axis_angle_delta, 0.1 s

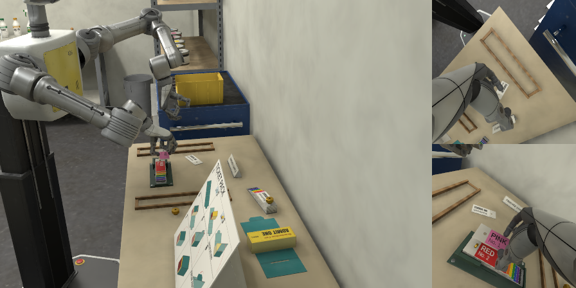R 438 129 78, 1 4 -100, 94 35 2, 19, tips 16 26 123, 18 74 124, 7 48 68, -11 47 60. L 472 331 191, 78 17 -61, 55 28 79, 28, tips 15 -20 122, 17 -81 124, 7 -47 80, -11 -43 71. Base. Camera 1031 -1451 856, -21 89 -40, 98 22 -2

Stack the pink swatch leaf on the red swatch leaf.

right position: -1.1 -0.5 -1.4; rotation: 0.52 0.46 -0.72 0.7; gripper: 0.4; thumb: 0.1 1.1 -0.3; index: 0.1 -1.0 -0.4; middle: 0.0 0.0 0.0; ring: 0.0 0.0 0.0
left position: 0.0 0.0 0.0; rotation: 0.99 -0.14 0.06 0.1; gripper: 2.8; thumb: 0.0 0.0 0.0; middle: 0.0 0.0 0.0; ring: 0.0 0.0 0.0
base: 0.0 0.0 0.0
